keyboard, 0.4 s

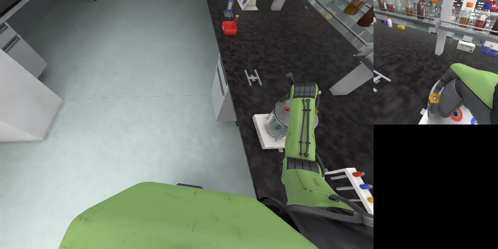R 501 555 457, -9 91 40, 98 0 21, 11, tips 12 28 124, 16 64 125, 6 45 63, -10 43 56. Base. Camera 1589, 0 87 49, 100 0 0

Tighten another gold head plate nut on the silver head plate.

> a1 w1 k8 q7 l3 z6 thumb -4 -14 3 index 0 14 3 middle 0 0 1
